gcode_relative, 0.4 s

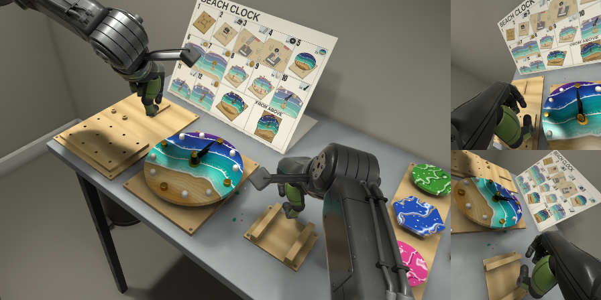R 554 -124 78, 0 1 -100, 52 86 1, 7, tips 18 31 106, 18 63 108, 6 44 74, -10 40 66, -22 39 60. L 455 174 154, 0 0 -100, -65 -76 0, 6, tips 18 -32 107, 18 -62 108, 6 -43 74, -10 -41 65, -22 -40 59. Base. Camera 204 -349 571, 48 56 -68, 79 -61 6

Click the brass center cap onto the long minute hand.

T1 G91 G1 X0.2 Y0.3 Z-0.1
T2 G91 G1 X-38.1 Y81.4 Z0.2
